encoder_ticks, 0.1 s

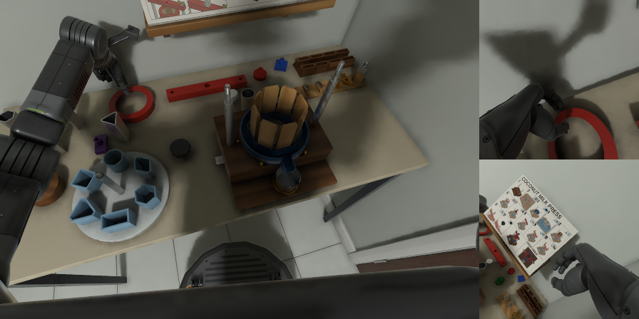R joints 102 37 -25 58 71 -101 -20, 589 -335 502, 21 15 -97, 79 56 26, 12, tips 14 33 124, 24 60 126, 6 61 125, -10 40 66, -21 39 60. L joints 61 25 -38 57 26 -77 41, 665 313 37, -13 -6 -99, -88 -45 14, 31, tips 15 -24 125, 23 -70 125, 6 -70 125, -10 -41 65, -22 -39 59. Torso joints 251. Base. Head -4 57. Camera 100 -6 560, 47 -4 -88, -8 -100 1
3205,2465,1761,2704,2854,904,1820,12,14,33,124,24,60,126,6,61,125,-10,40,66,-21,39,60,2738,2333,1619,2697,2342,1173,2517,31,15,-24,125,23,-70,125,6,-70,125,-10,-41,65,-22,-39,59,251,0,0,2048,1999,2700

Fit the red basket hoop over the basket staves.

3205,2465,1761,2704,2854,904,1820,12,15,33,124,24,60,126,6,61,125,-10,41,66,-21,39,60,2737,2332,1618,2696,2341,1176,2518,31,15,-24,124,23,-70,125,6,-70,125,-10,-41,65,-22,-39,59,251,0,0,2048,1999,2700
